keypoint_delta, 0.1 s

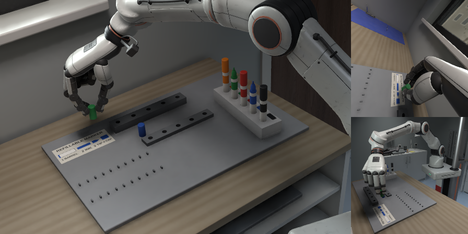R -284 722 1134, -8 100 1, -99 -8 -8, 13, tips 22 47 176, 33 81 178, 9 81 178, -14 58 89, -30 56 81. Base. Camera 858, -5 56 82, 100 9 0

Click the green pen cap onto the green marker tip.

R549487518498500498507501497t500502499i500499500m500499500r500500500l500500500 B500500500
